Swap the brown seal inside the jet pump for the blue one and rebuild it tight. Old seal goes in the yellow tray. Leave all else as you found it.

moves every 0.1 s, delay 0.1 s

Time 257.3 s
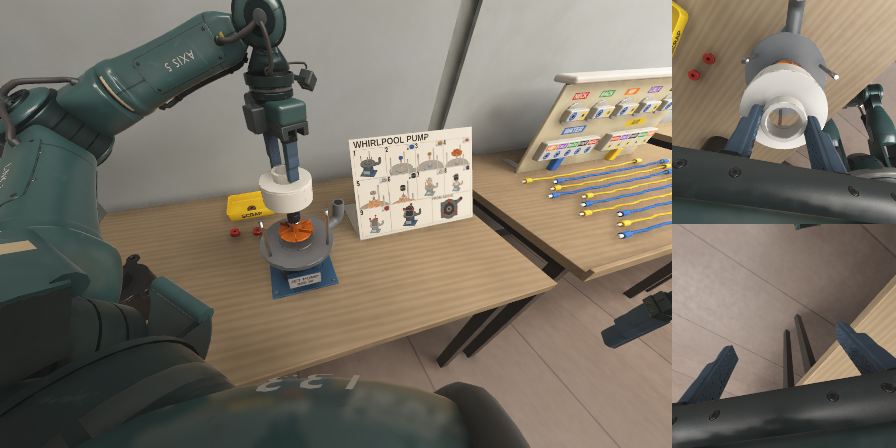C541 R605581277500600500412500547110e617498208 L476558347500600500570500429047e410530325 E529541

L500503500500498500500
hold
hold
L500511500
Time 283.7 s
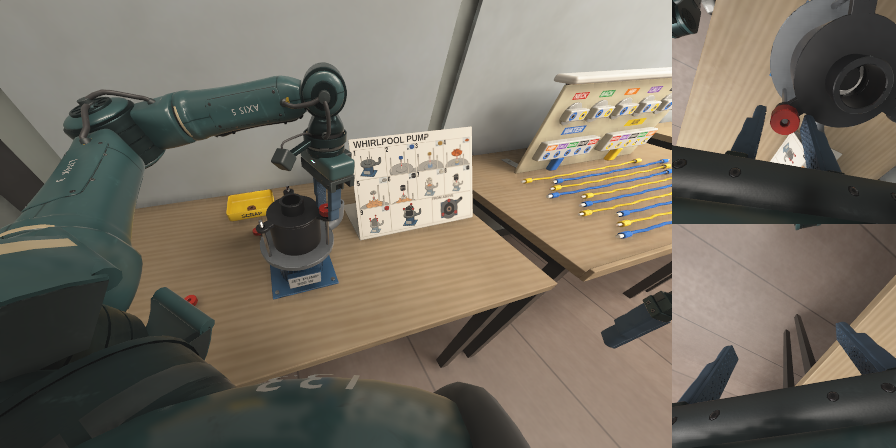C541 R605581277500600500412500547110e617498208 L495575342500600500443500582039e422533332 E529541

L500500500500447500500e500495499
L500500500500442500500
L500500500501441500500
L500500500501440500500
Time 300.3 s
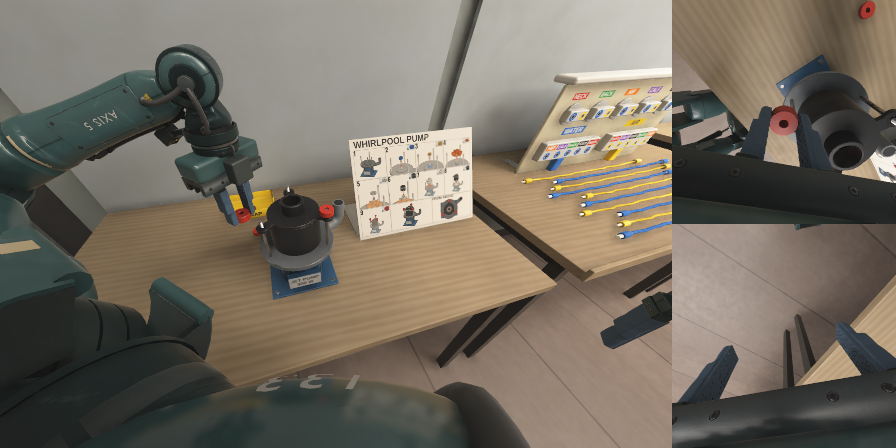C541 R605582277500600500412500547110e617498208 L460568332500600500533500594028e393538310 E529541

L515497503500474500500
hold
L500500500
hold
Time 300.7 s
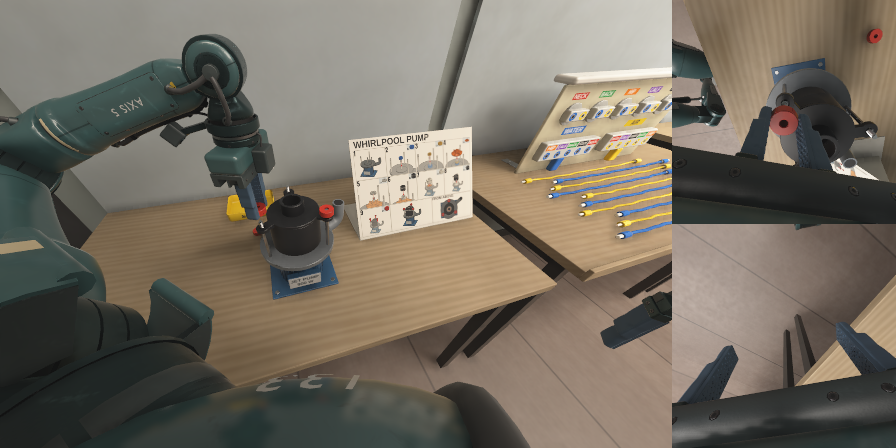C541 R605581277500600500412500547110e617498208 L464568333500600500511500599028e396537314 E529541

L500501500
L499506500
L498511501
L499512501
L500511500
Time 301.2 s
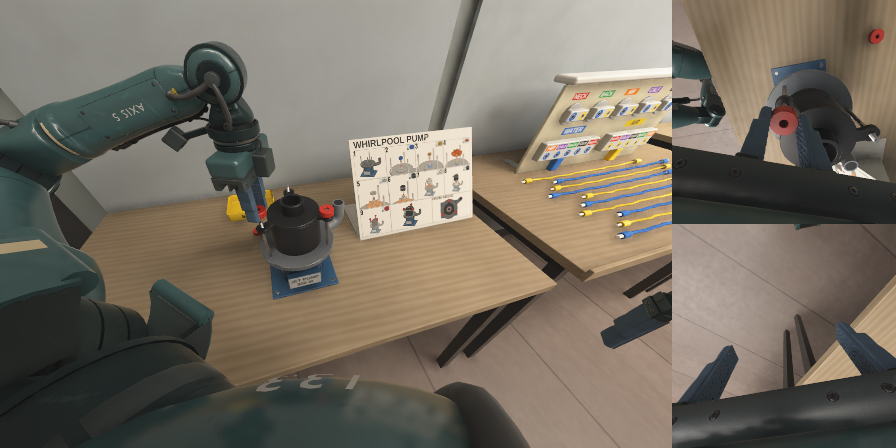C541 R605581277500600500412500547110e617498208 L463571333500600500511500599028e395538313 E529541

L500510500
L500510500500504499500
L500507500500523500500
L500503500500543500500
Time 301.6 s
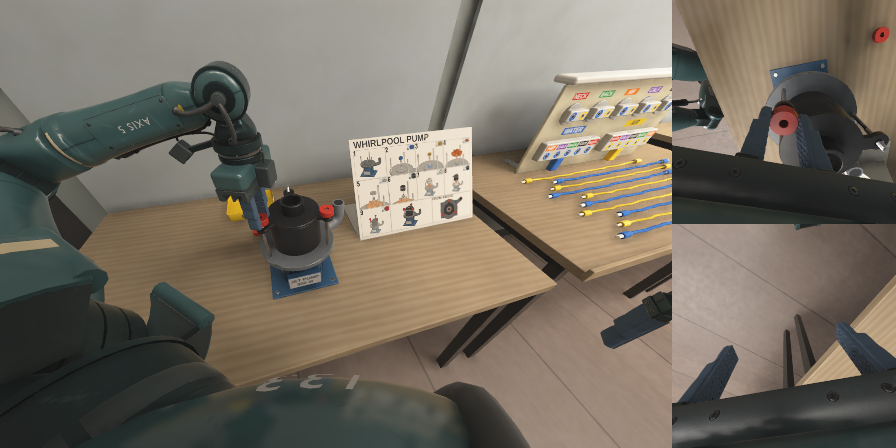C541 R605581277500600501412500547110e617498208 L463575333500600500518500598028e394539312 E529541

L500502500500553500500
L500502500500556500500
L500502500500556500500e500497498
L500502500500556500500
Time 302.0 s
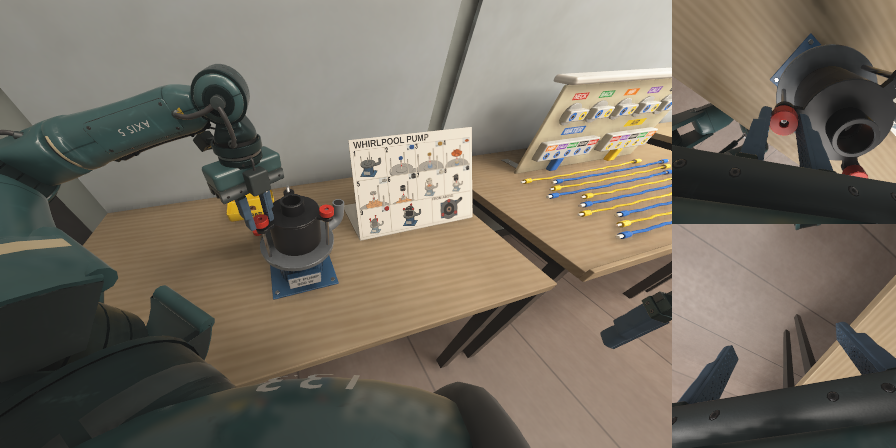C541 R605582277500600501412500547110e617498208 L463575333500600500582500558028e394539312 E529541

L500502500500556500500
L500502500500556501500
L500502500500557501500
L500502500500557500500
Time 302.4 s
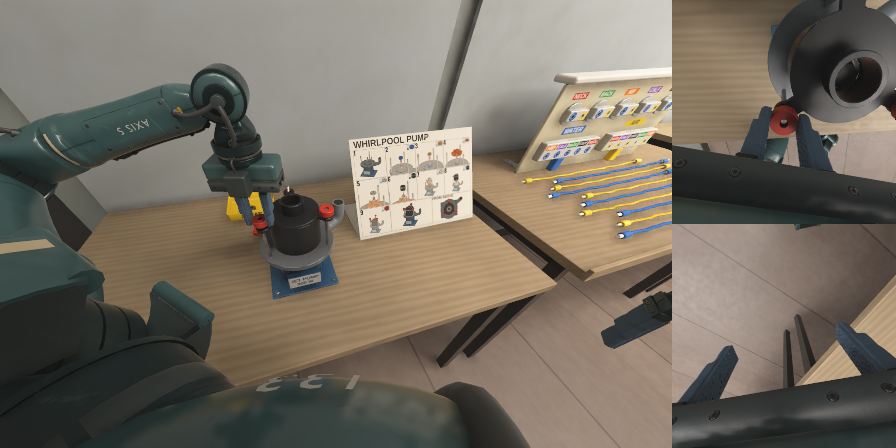C541 R605581277500600501412500547110e617498208 L464575333500600500599500488028e394538312 E529541

L500502500500556500500
L500502500500556501500
L500502500500556501500
L500502500500556500500
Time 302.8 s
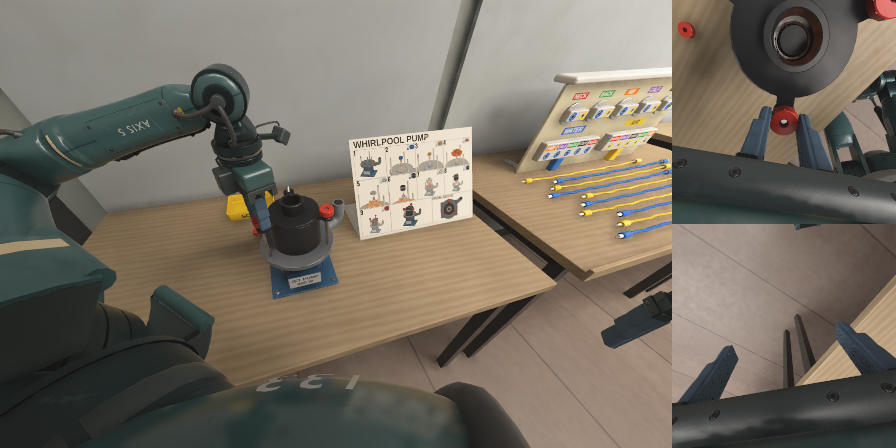C541 R605581277500600501412500547110e617498208 L464575333500600500549500413028e394539312 E529541

L499502500500556500500
L499502500500556501500e499497498
L499501500500556501500
L500501500500556500500
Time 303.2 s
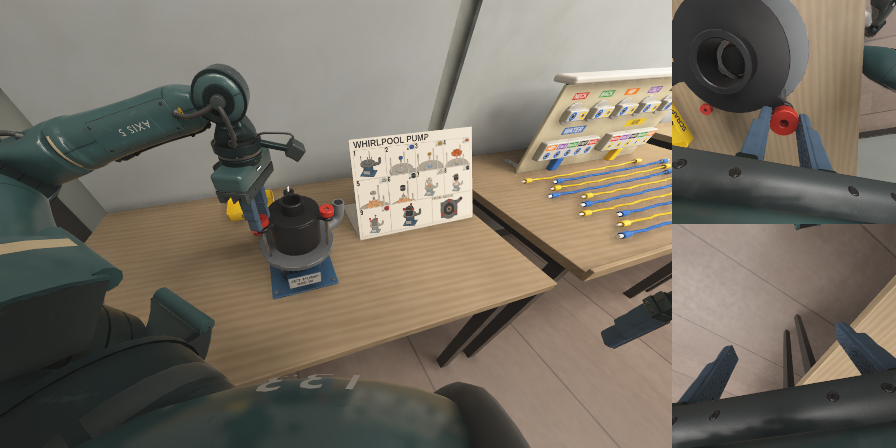C541 R605581277500600501412500547110e617498208 L464575333500600500468500405028e394539312 E529541

L500501500500556500500
L500501500500556501500
L500501500500555501500
L500501500500555500500
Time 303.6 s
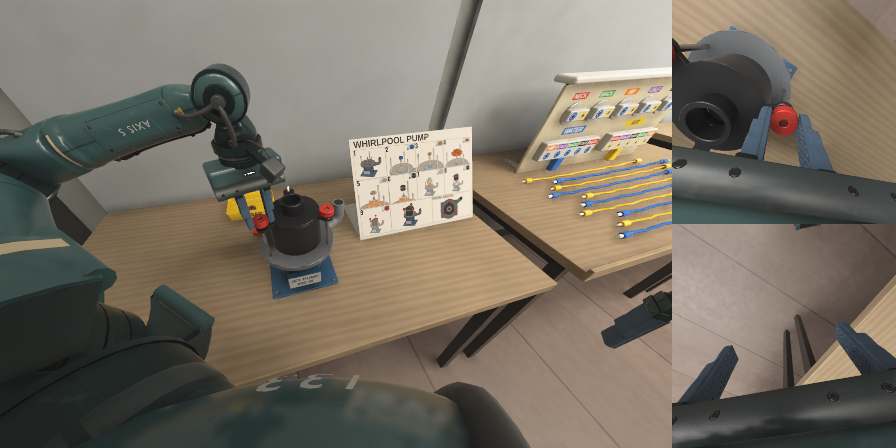C541 R605581277500600501412500547110e617498208 L464575333500600500408500460028e394539312 E529541

L500501500500556500500
L500501500500556501500
L500501500500555501500
L500501500500552500500e501498499
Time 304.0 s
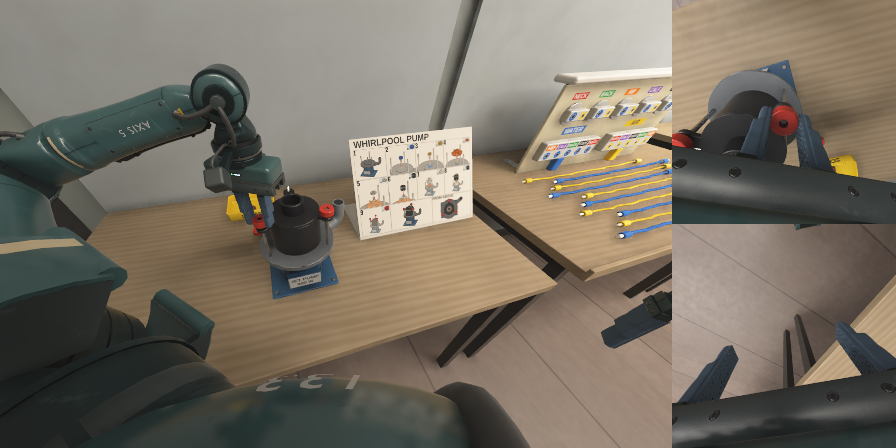C541 R605581277500600501412500547110e617498208 L464575333500600500409500541028e394540312 E529541

L500501500500533500500
L500501500500512501500
hold
L500501500500500500500
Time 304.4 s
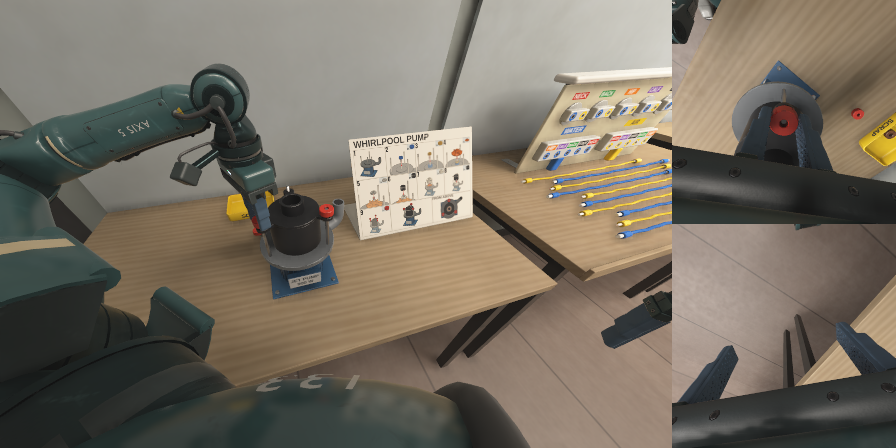C541 R605581277500600500412500547110e617498208 L463575333500600500432500573028e394539312 E529541

hold
hold
L500501500500500500511
hold
hold
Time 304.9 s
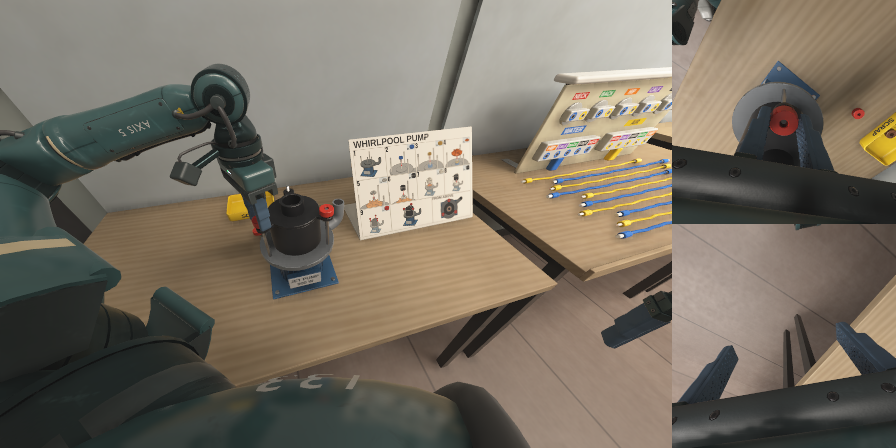C541 R605581277500600500412500547110e617498208 L463575333500600500432500574039e394539312 E529541

hold
L500500500500495500500
L500500500500475500500
L500499500500453500500
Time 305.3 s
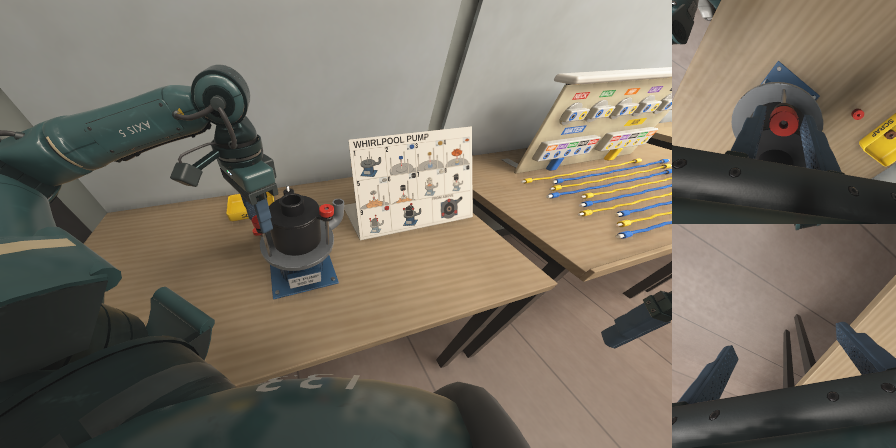C541 R605581277500600500412500547110e617498208 L463575333500600500427500568039e394539312 E529541

L500499500500443500500
L500500500500442500500
L500500500500440500500
L500500500500440500500e500498499
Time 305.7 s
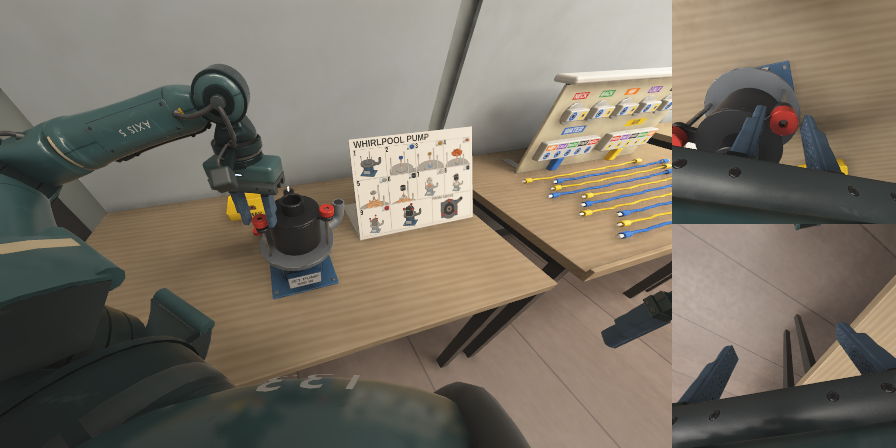C541 R605581277500600500412500547110e617498208 L463575333500600500400500490039e394540312 E529541

L500500500500441500500
L500500501500441500500
L500500500500441500500
L500500500501441500500
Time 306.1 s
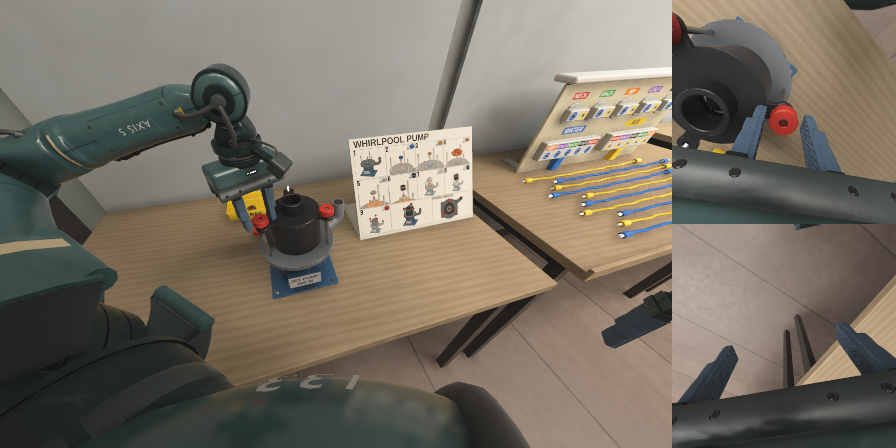C541 R605581277500600500412500547110e617498208 L463575333500600500446500416039e394539312 E529541

L500500500500442500500
L500500500500441500500e500497499
L500500500500441500500
L500500500500441500500
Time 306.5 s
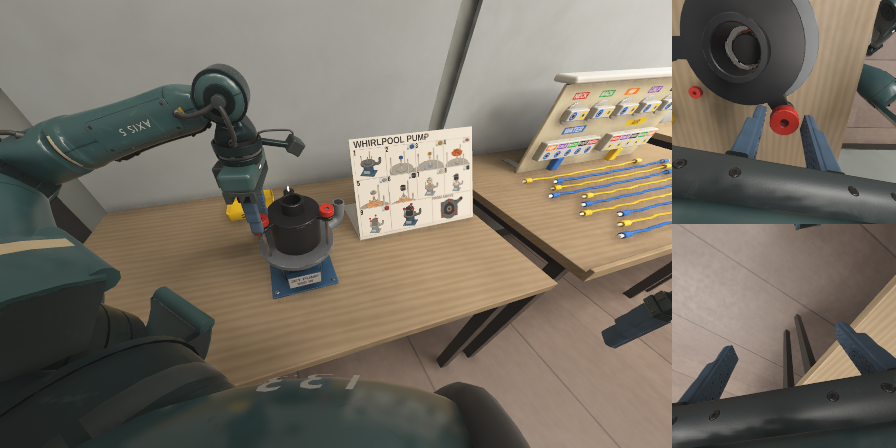C541 R605581277500600501412500547110e617498208 L463575333500600500532500405039e394539312 E529541

L500500500500441500500
L500500500501440500500
L500500500501441500500
L500500500500442500500
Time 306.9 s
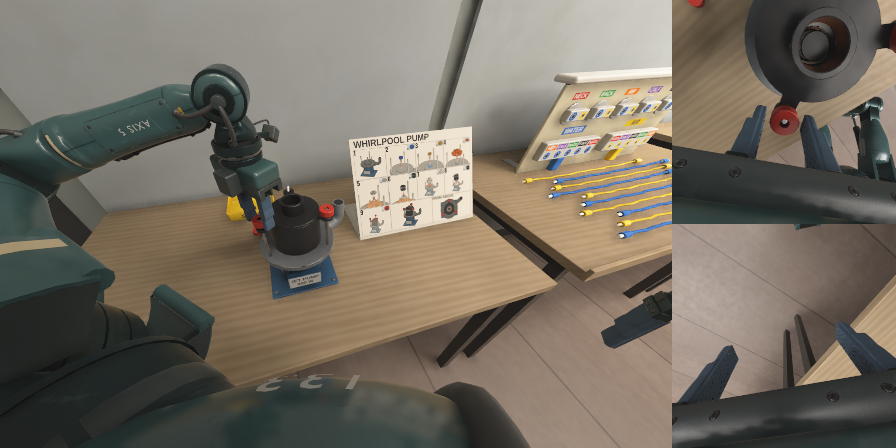C541 R605581277500600500412500547110e617498208 L463575333500600500590500456039e394539312 E529541

L500500500500441500500e500497499
L500500500500441500500
L501499500500441500500
L500500500500445500477
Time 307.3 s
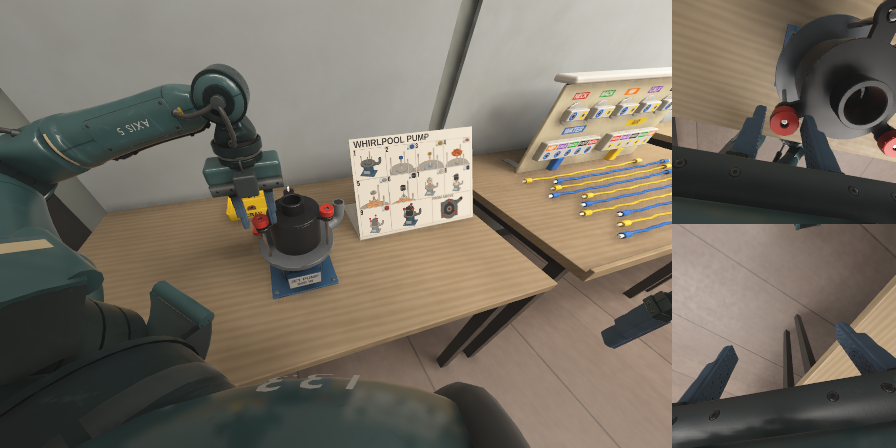C541 R605581277500600500412500547110e617498208 L463575333500600500586500551039e394538312 E529541

L500500500500465500500
hold
L500500500500498500500
L500500500500504500500
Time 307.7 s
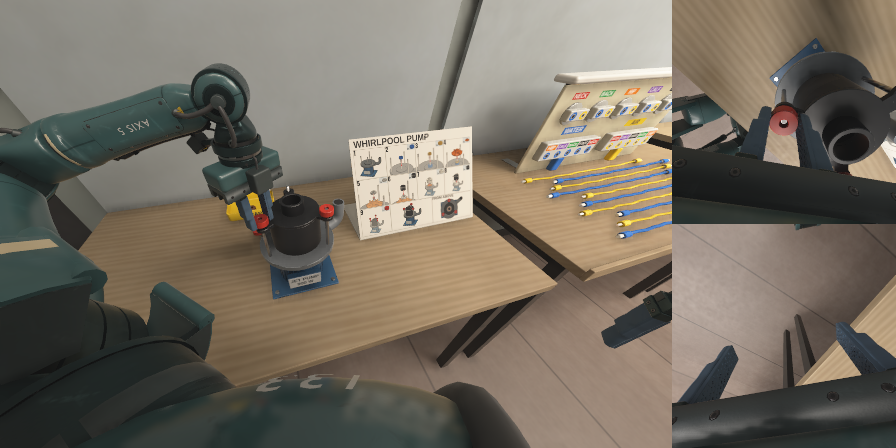C541 R605581277500600500412500547110e617498208 L463575333500600500558500582028e394539312 E529541

L500500500500525500500
L500500500500547500500
L500500500500557500500
L500500500500559500500e500498499
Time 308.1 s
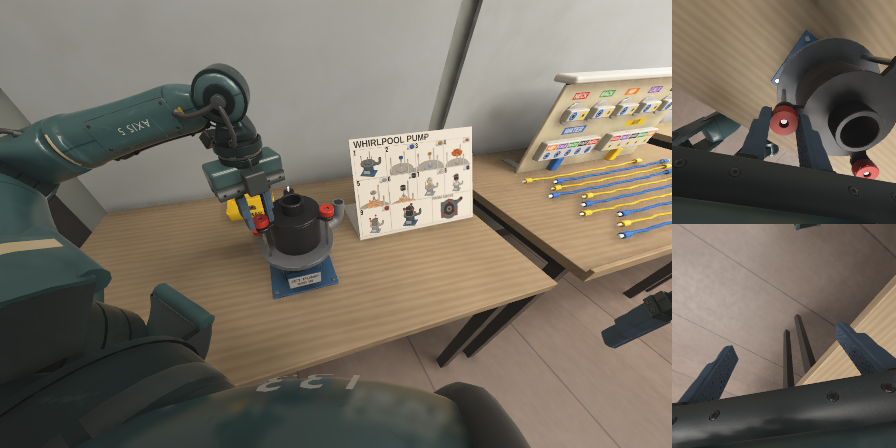C541 R605581277500600500412500547110e617498208 L463575333500600500589500546028e394539312 E529541

L500500500500559500500
L500500500500559500500
L500500500500560500500
L500500500500559501500
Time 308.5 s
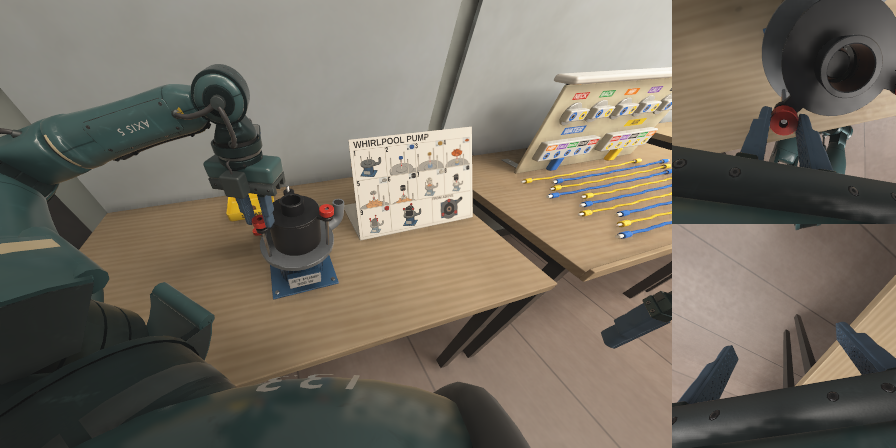C541 R605581277500600501412500547110e617498208 L464575333500600500596500471028e394539312 E529541

L500500500500558501500
L500500500500559500500
L499500500500559500500e500497498
L499500500500559501500
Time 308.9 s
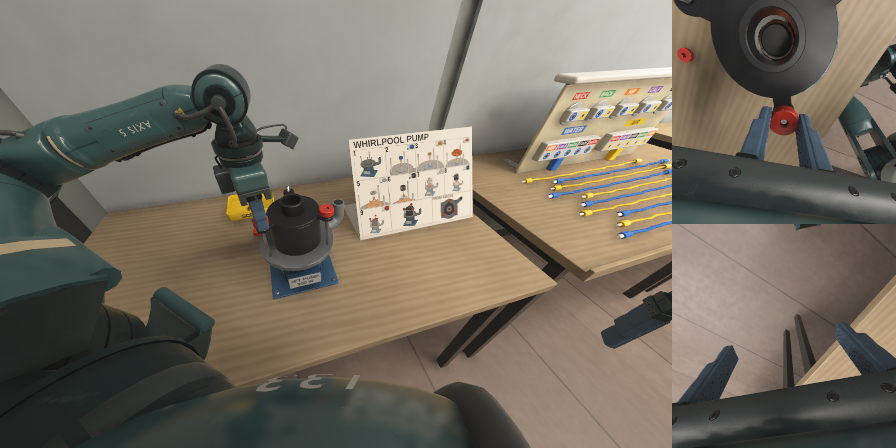C541 R605581277500600500412500547110e617498208 L464575333500600500526500404028e394539312 E529541

L499500500500559501500
L500500500500559500500
L500500500500560500500
L500500500500560500500
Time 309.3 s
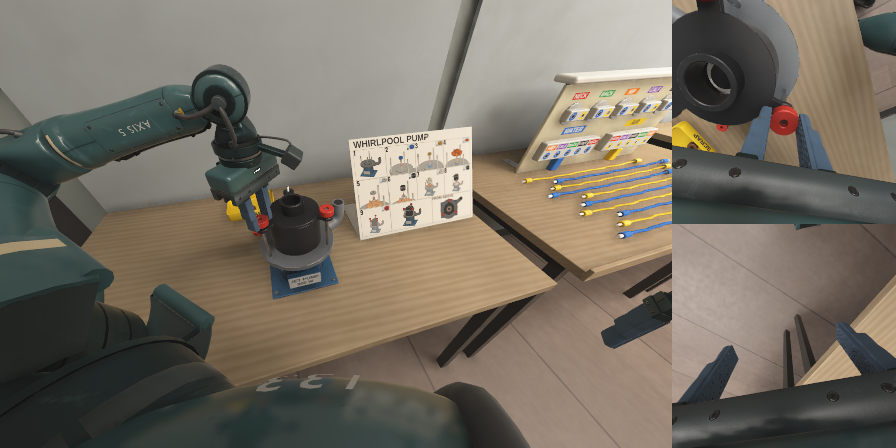C541 R605581277500600500412500547110e617498208 L464575333500600500441500419028e394539312 E529541

L500500500500559500500
L500500500500559501500
L500500500500559501500
L500500500500560500500e500499499
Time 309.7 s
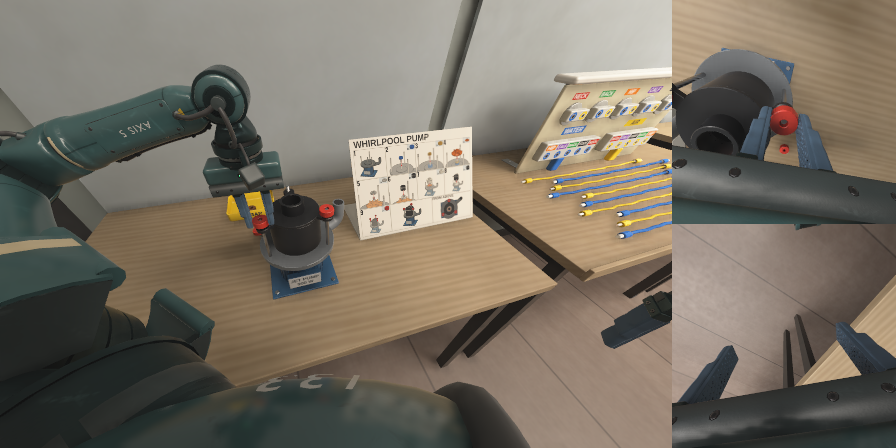C541 R605581277500600500412500547110e617498208 L464575333500600500400500495028e394540312 E529541

L500500500499559500500
L500500500500556501500
L500500500500535501500
hold
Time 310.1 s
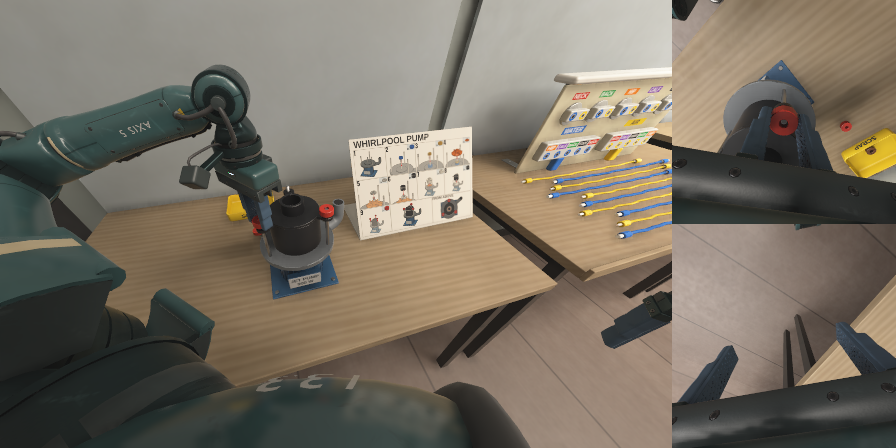C541 R605581277500600500412500547110e617498208 L464575333500600500424500565028e394540312 E529541

L500500500500502500500
hold
hold
L500500500500500500511
hold
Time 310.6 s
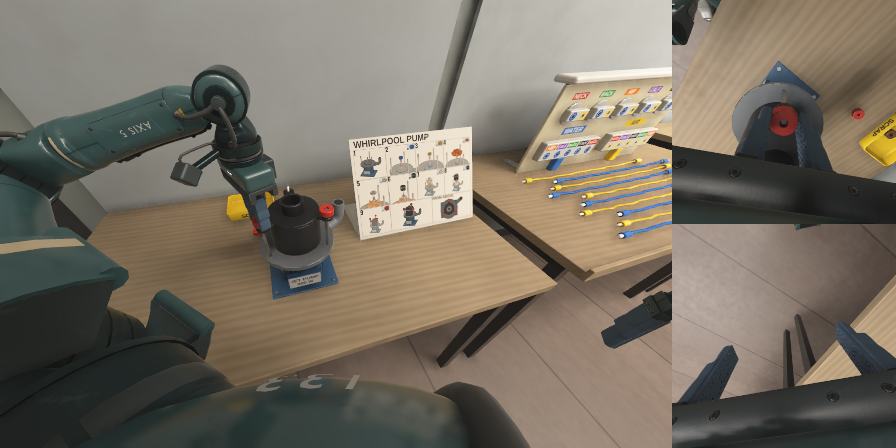C541 R605581277500600500412500547110e617498208 L463575333500600500432500573028e394540312 E529541

hold
hold
L500500500500496500500
L500500500500475500500
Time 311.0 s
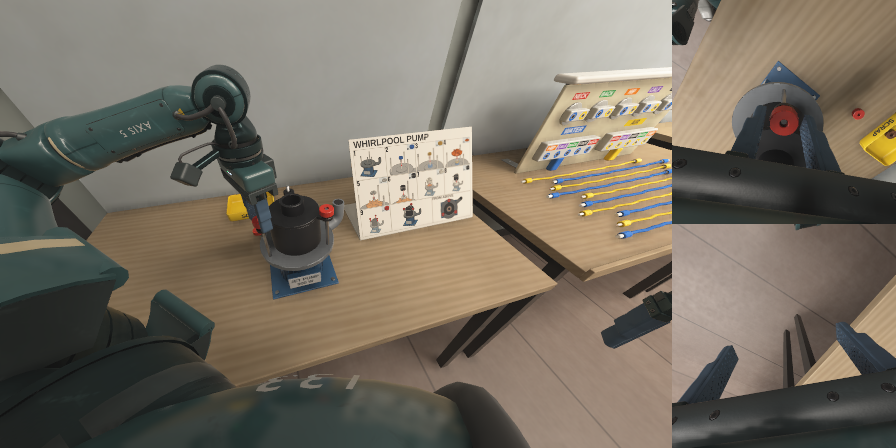C541 R605581277500600500412500547110e617498208 L463575333500600500432500573039e394540312 E529541

L500500500500453500500
L500500500500443500500e500498499
L500500500500441500500
L500500500500441500500
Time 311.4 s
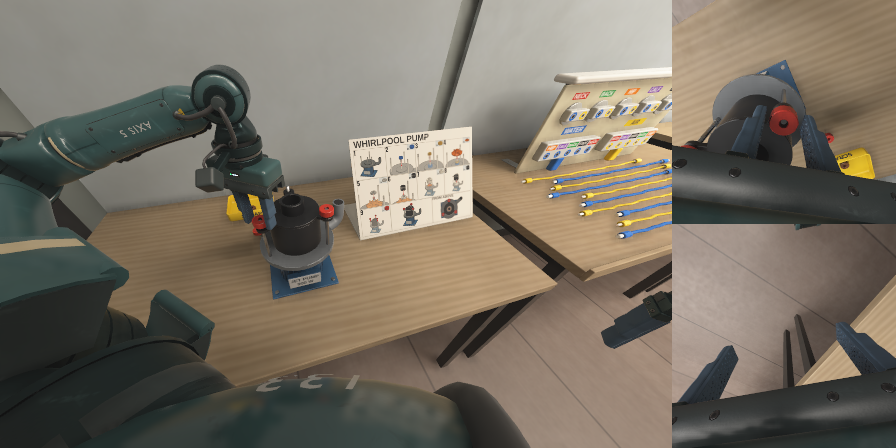C541 R605581277500600500412500547110e617498208 L463575333500600500401500512039e394539312 E529541

L500500500500441500500
L500500500500441500500
L500500500500441500500
L500500500500441500500e500498499
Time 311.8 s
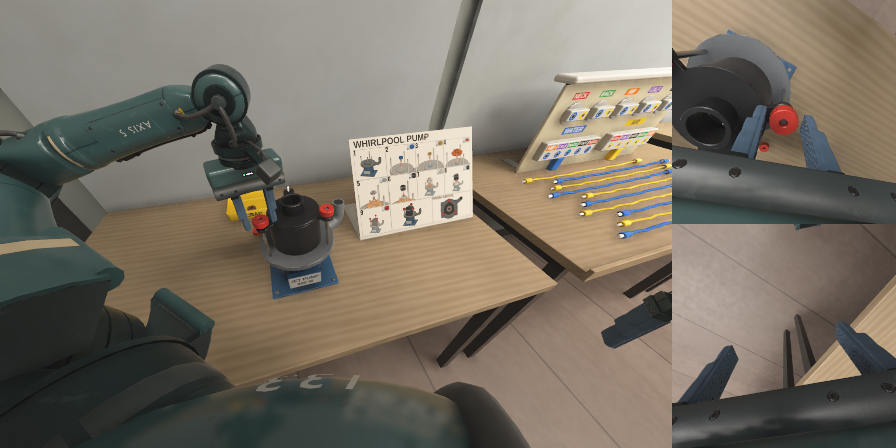C541 R605581277500600500412500547110e617498208 L464575333500600500428500430039e394540312 E529541

L500500500500440500500
L500500500501440500500
L500500500500441500500
L500500500500441500500
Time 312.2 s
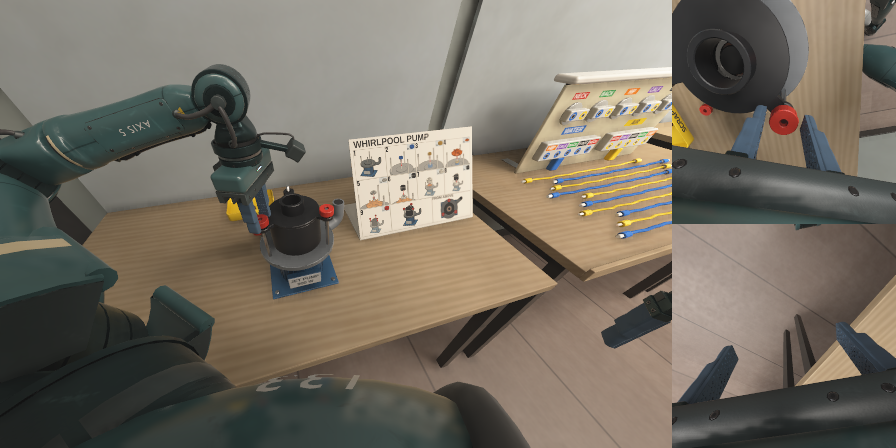C541 R605581277500600500412500547110e617498208 L464575333500600500498500400039e394539312 E529541

L500500500500441500500e500497499
L500500500500441500500
L500500500501441500500
L500501500500440500500
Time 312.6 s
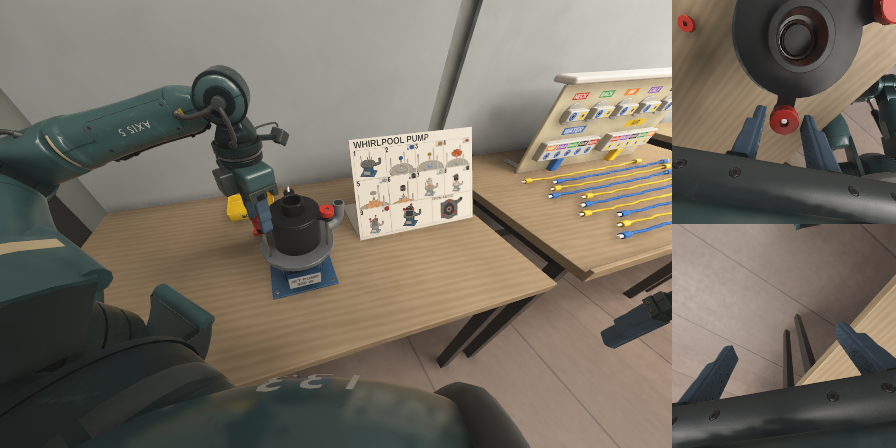C541 R605581277500600501412500547110e617498208 L463575333500600500583500445039e394539312 E529541

L500500500500440500500
L500500500500440500500
L500500500500441500500
L500500500500441500500e500498499
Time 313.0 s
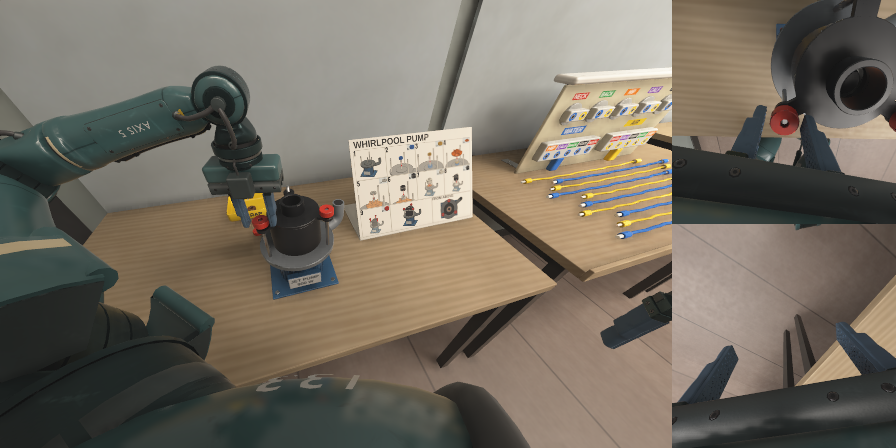C541 R605582277500600500412500547110e617498208 L463575333500600500595500531039e394539312 E529541

L500500500500445500477
L500499500500466500500
L500500500500488500500
L500500500
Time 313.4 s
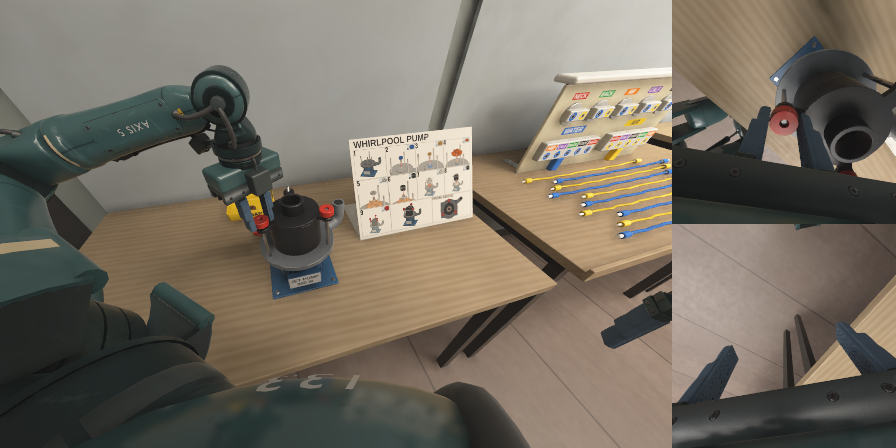C541 R605581277500600500412500547110e617498208 L463575333500600500558500581029e394539312 E529541

L500500500500504500500
L500500500500525501500
L500500500500547501500
L500500500500557500500
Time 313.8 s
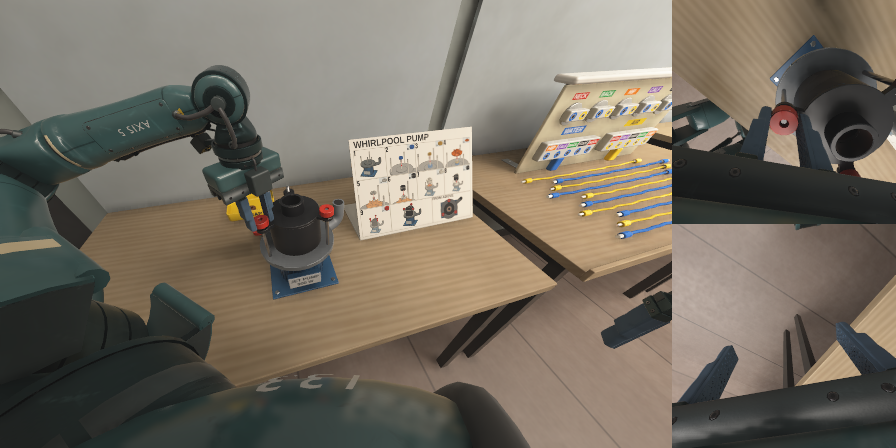C541 R605581277500600501412500547110e617498208 L464575333500600500576500565029e394539312 E529541

L500500500500559500500
L500500500500560500500e500498499
L500500500500559500500
L500500500500560500500
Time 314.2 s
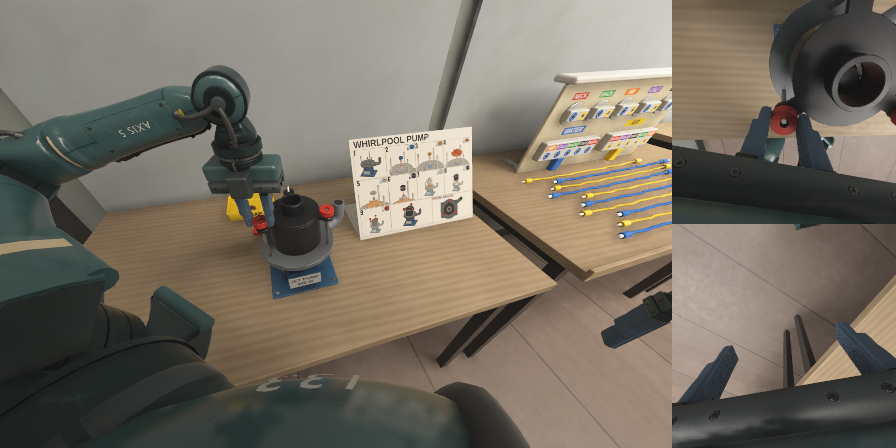C541 R605581277500600501412500547110e617498208 L464575333500600500600500493029e394539312 E529541

L500500500500559501500
L500500500500559501500
L500500500500559500500
L500500500500560500500
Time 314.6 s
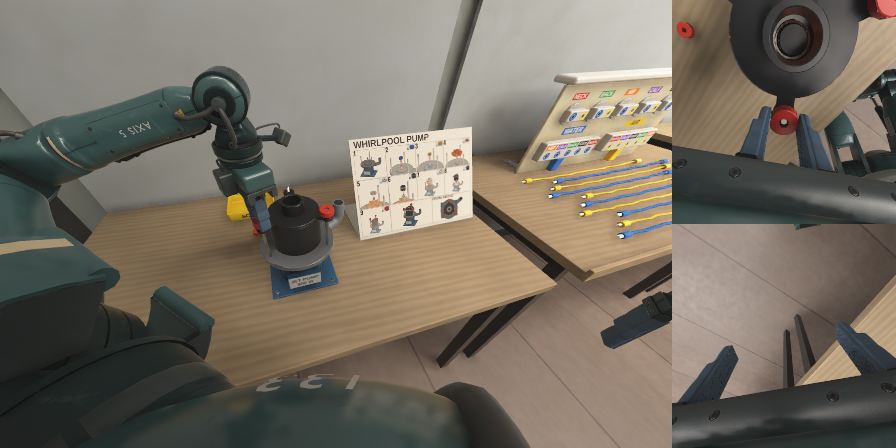C541 R605581277500600500412500547110e617498208 L464575333500600500547500412029e394540312 E529541

L500500500500559501500e500496499
L500500500500559501500
L500500500500559500500
L500500500500559500500
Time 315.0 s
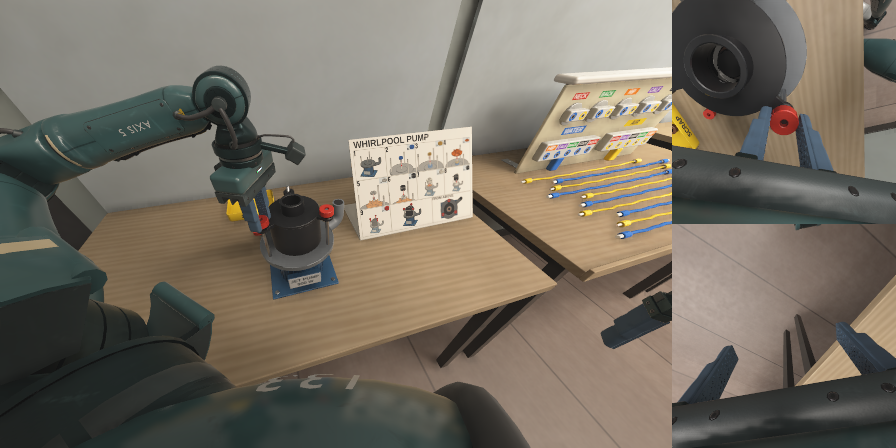C541 R605581277500600500412500547110e617498208 L464575333500600500460500408029e394539312 E529541

L500500500500559500500
L500500500500559500500
L500500500500560500500
L500500500500559500500
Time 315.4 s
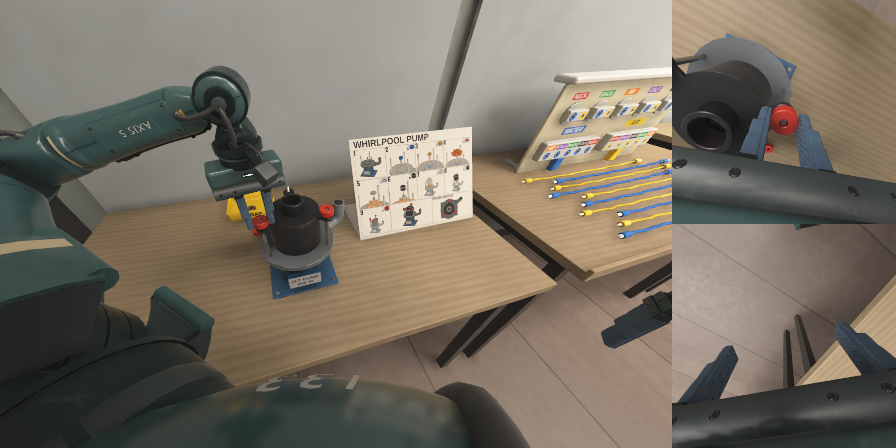C541 R605581277500600500412500547110e617498208 L464575333500600500404500474029e394540312 E529541

L500500500500559501500
L500500500500558501500
L500500500500555500500
L500500500500534500500
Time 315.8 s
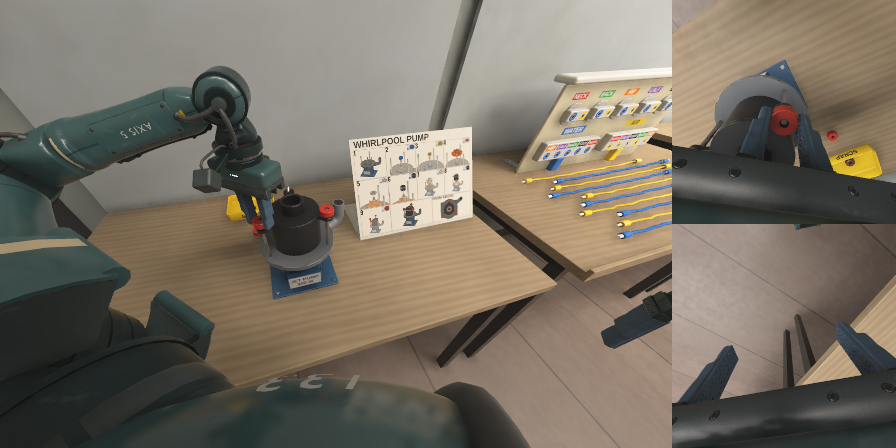C541 R605581277500600500412500547110e617498208 L464575333500600500413500549029e394540312 E529541

L500500500500513501500
hold
L500500500500500500500
L500500500500499500510
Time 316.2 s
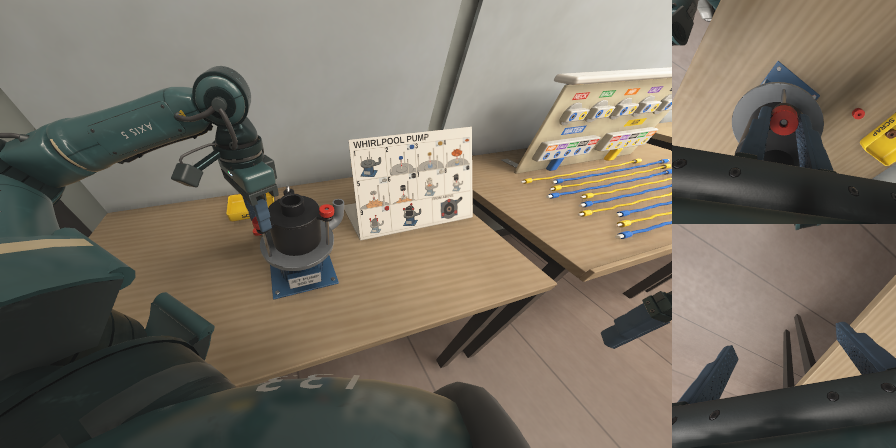C541 R605581277500600500412500547110e617498208 L464575333500600500432500574029e394540312 E529541

Le501496499
hold
hold
L500500500500496500500
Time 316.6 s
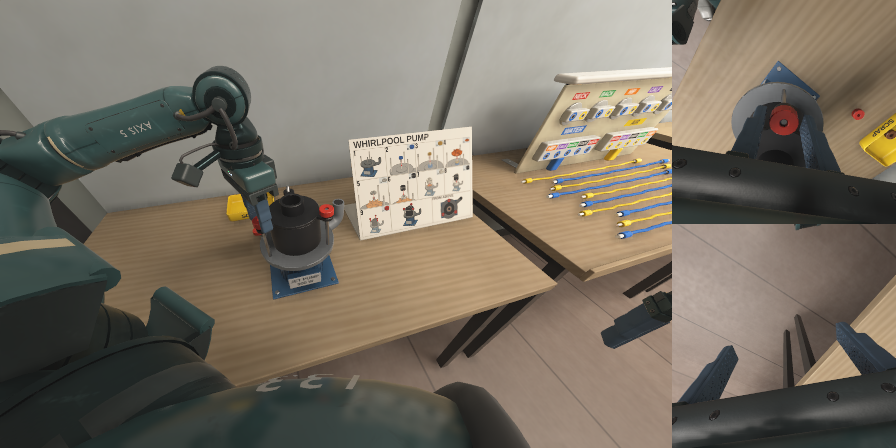C541 R605581277500600500412500547110e617498208 L464575333500600500432500573039e394539312 E529541

L500500500500476500500
L500500500500453500500
L500500500500442500500
L500500500500441500500
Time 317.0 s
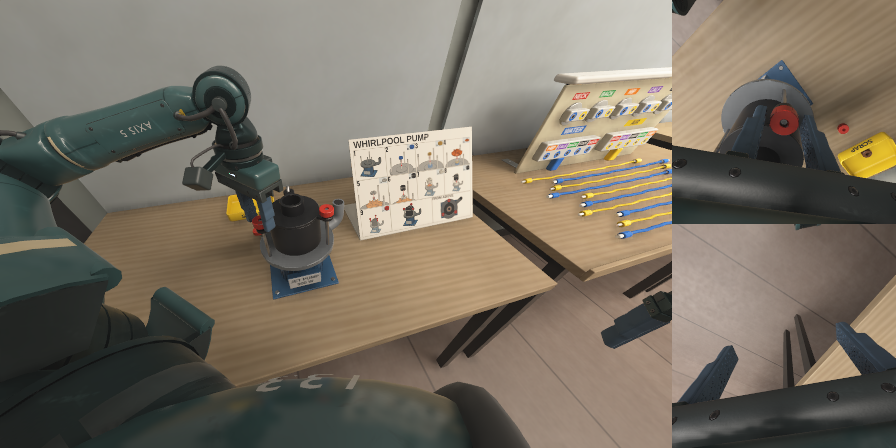C541 R605581277500600500412500547110e617498208 L464575333500600500406500534039e394540312 E529541

L500500500500441500500
L500500500500441500500
L500500500501441500500
L500500500501440500500e499497498
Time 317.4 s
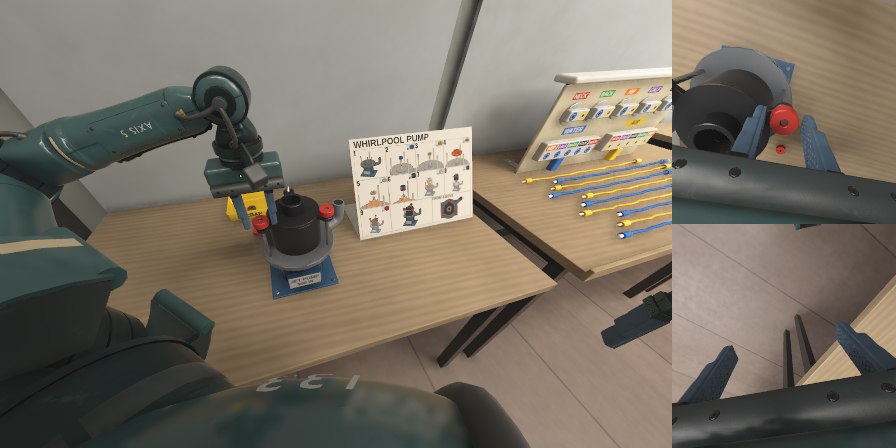C541 R605581277500600500412500547110e617498208 L464575333500600500415500448039e394540312 E529541

L500500500500441500500
L500500500500441500500
L500500500500441500500
L500500500500441500500
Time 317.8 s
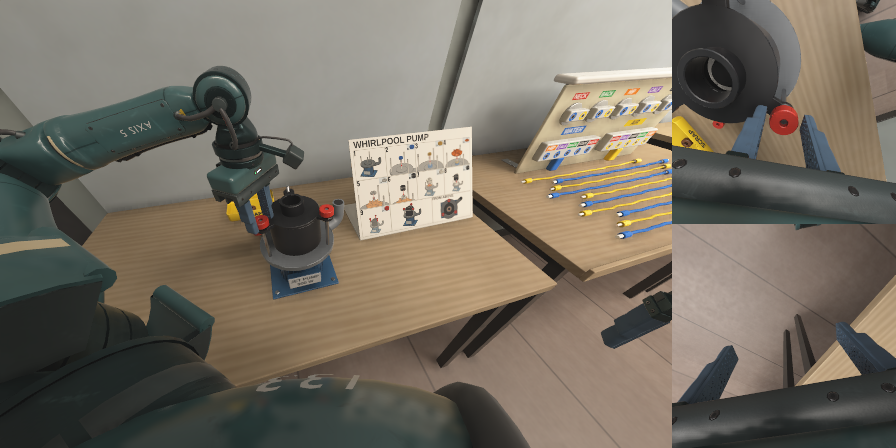C541 R605581277500600500412500547110e617498208 L464575333500600500487500401039e394539312 E529541

L500500500500441500500
L500500500501441500500
L500500500501441500500
L500500500500441500500e499497498
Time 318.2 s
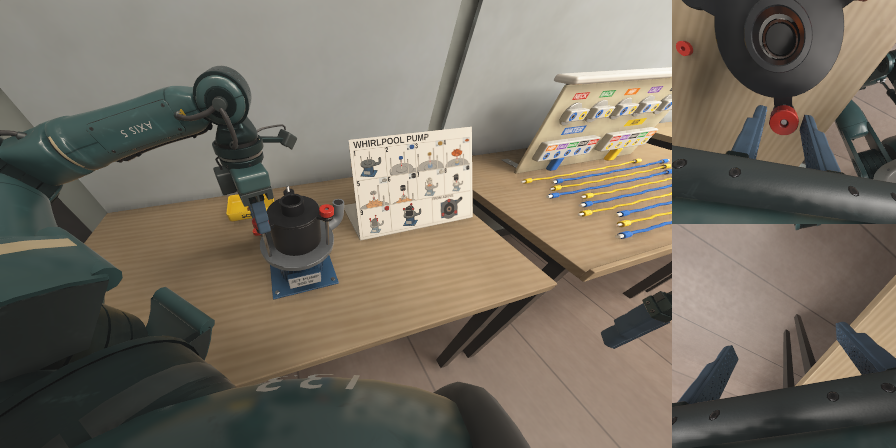C541 R605581277500600500412500547110e617498208 L464575333500600500569500428039e394540312 E529541

L500500500500441500500
L500500500500441500500
L500500500500441500500
L500500500501440500500
